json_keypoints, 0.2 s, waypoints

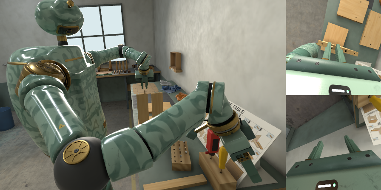R 567 -407 1126, 48 -13 -87, 26 97 0, 70. L 377 309 1150, 0 42 -91, 100 0 1, 15. Base. Camera 293 -711 1443, 6 94 -32, 99 -9 -7
{"right": {"points": [509.6, -391.3, 1230.6, 555.5, -450.2, 1126.5, 578.8, -363.5, 1126.4]}, "left": {"points": [376.1, 258.3, 1258.3, 394.0, 309.3, 1149.7, 359.0, 309.1, 1149.5]}, "base": [0.0, 0.0, 0.000]}

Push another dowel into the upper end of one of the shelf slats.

{"right": {"points": [509.8, -391.4, 1230.5, 555.7, -450.3, 1126.3, 578.9, -363.6, 1126.2]}, "left": {"points": [376.3, 258.2, 1258.0, 386.9, 309.1, 1149.4, 366.9, 309.0, 1149.3]}, "base": [0.0, -0.1, 0.000]}
